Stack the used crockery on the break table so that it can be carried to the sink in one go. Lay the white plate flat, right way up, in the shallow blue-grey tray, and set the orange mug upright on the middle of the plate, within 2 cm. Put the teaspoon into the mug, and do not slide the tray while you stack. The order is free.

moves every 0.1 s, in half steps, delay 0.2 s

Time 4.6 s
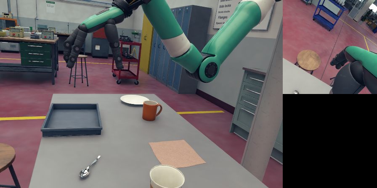C517 R469527401500600500405500468119t521486652i530630654m506630655

hold
Ri499500500m500498500
Ri497500500m500476498
Ri494500500m501446482
Ri493500499m502432454
Rm502449448
Rm502477461
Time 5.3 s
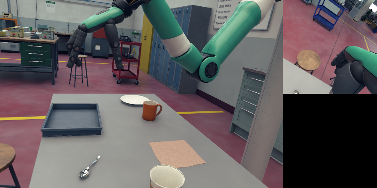C517 R469527401500600500405500468104t521486652i526629653m506591646

hold
Rm501498492
Ri499499500m500500494
R505504515500502500500t500506501i499494500
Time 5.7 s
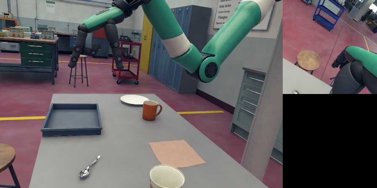C517 R469527401500600500405500468084t521486652i522625654m508555598

R512510541502506500500t500511501i499489500
R518518567504510501500t500513501i500491499
R522522587504512501500t500513500
R524526597506512501500t500512500i500495499
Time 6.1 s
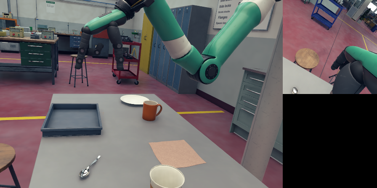C517 R470528408500600501404500471070t522494653i521615656m508555593

R526526600506514499500t500512499i500490496
R526526600506514499500t500511495i501487491
R526526600506514501500t501512488i502487485
R526526598506514501500t502511483i503490484
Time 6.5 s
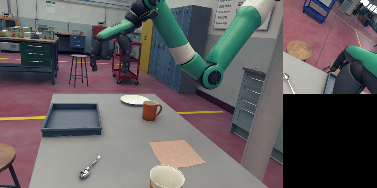C517 R476534429499600504402500481050t522509653i521604653m508555593

R526526600506514499500t502506488i502497492
R526526600506514499500t501505491i501498495
R526526598508514502500
R526526600508514502500
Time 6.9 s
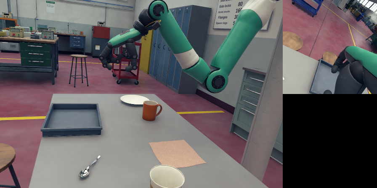C517 R481540452499600508400500491032t524522637i524593637m508555593

R526526600506514499500t501501499
R526528598506514499500t500500499
R526526598506514501500
R526526600506514501500
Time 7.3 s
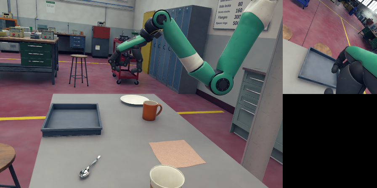C517 R487546474499599512400499502028t524525634i525592635m508555593

R526528600508514500500
R526526598508514500500
R526526598506514501500
R526526600506514501500
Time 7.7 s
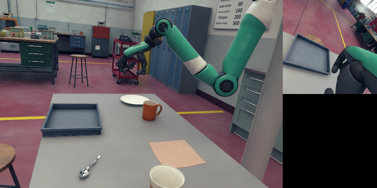C517 R493552497500599516401498513028t524525633i525592635m508555593

R526526600508514502500
R524526597508514502500
R526526598506514501500
R526528600506514501500
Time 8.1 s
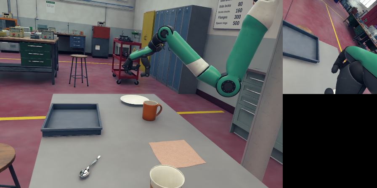C517 R499558519501598520403496523028t524525633i525592635m508555593

R524526599508514502500
R524526599508512500500
R524526599508514500500
R521522584506512501500
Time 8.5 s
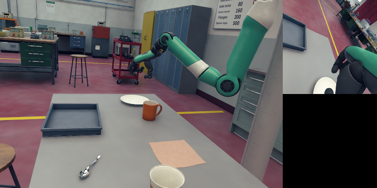C517 R505564542502597523406494533028t524525633i525592635m508555593

R515516563506508501500
R509508537504506501500
R503502515
R500500502
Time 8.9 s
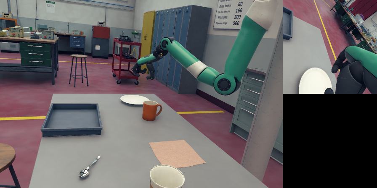C517 R509568559504596526409493540028t524525633i525592635m508555593

hold
hold
hold
Ri504493503
hold
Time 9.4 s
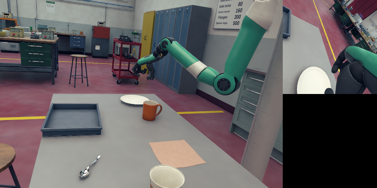C517 R509568559504596526409492541028t524525633i525592635m508555593

Ri504493503
Ri503508504
Ri503514504
Ri502515503
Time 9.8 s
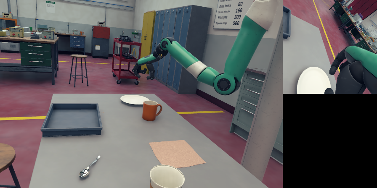C517 R509568559504596527409492541025t524525633i529585638m508555593

Ri501515502
Ri501515501
Ri501515500
Ri501516499
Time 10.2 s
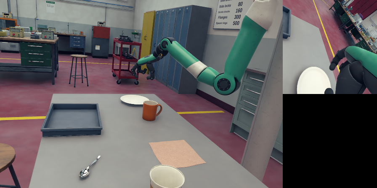C517 R509568559504596527409492541034t524525633i531604643m508555593

Ri501516499
Ri501514498
R500502500i501511499
R500520500i500508499
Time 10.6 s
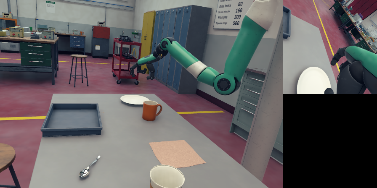C517 R509568559504596527409492541044t524525633i533624642m508555593

R500540500i500506500
R500550500i500506500
R500556500i500505500
R500558500i500505500
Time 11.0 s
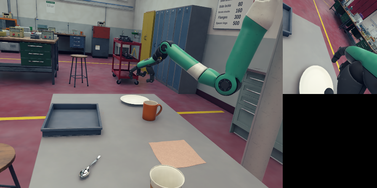C517 R509574559504596526409493541050t524525633i533634641m508555593

R500556500i500505500
R500554500i500505500
R500556500i500505499
R500556500i501505499
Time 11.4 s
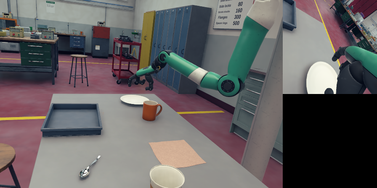C517 R509587559504596526409493541053t524525633i533641641m508555593

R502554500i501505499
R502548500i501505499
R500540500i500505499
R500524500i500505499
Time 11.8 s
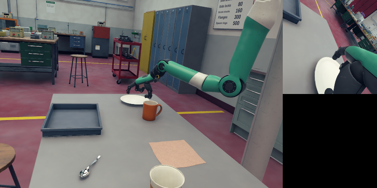C517 R509600560504596526409493541057t524524633i534648640m508555593

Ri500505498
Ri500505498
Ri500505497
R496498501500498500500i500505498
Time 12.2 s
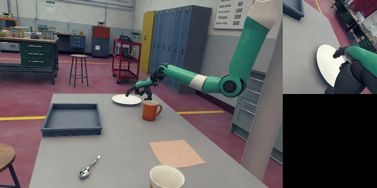C517 R509604560504596526409492541060t524524633i534654638m508555593

R476498497502492500500i500504498
R457500493502484500500i501504498
R451500491500482500500i501505497
R457500493500484500500
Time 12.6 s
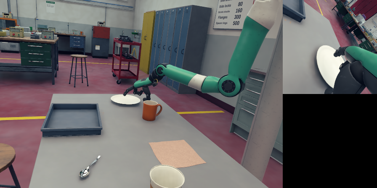C517 R505604559503596528407492536063t524524633i534660636m508555593

R475500495500490502500i500504497
hold
hold
hold
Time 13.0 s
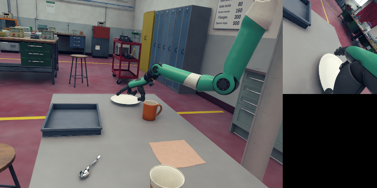C517 R498604558500596528404492527066t524524633i535665632m508555593

R496516499498500500500
R492534498
R490540498498500498500
R492536498
